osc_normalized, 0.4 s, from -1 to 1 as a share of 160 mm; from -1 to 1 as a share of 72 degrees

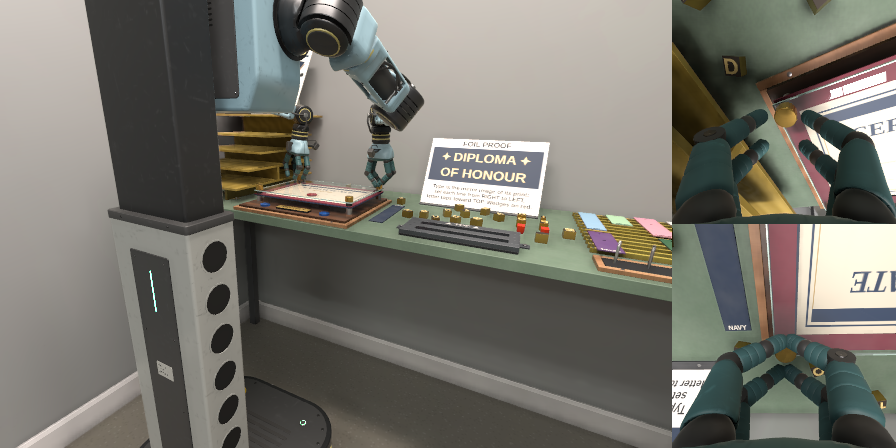R 589 -144 871, 7 -1 -100, 0 100 -1, 0, tips 20 -3 126, 19 8 129, -19 5 127, -19 -5 127. L 567 187 871, -4 12 -99, -39 -91 -9, 33, tips 18 25 130, 19 -24 131, -19 -25 130, -19 25 130. Base. Camera -515 -559 1074, 85 45 -29, 47 -88 2

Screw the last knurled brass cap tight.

[-0.024, 0.002, 0.042, 0.000, 0.000, 0.000, 1.00, -0.001, -0.037, 0.029, 0.000, 0.066, 0.050, 0.000, 0.063, 0.048, 0.000, -0.055, 0.050, -0.007, -0.002, 0.056, 0.001, 0.002, -0.006, 0.28, 0.006, 0.013, 0.001, 0.000, 0.000, 0.000, 0.000, 0.000, 0.000, 0.000, -0.003, 0.007, 0.000, 0.000, 0.000]
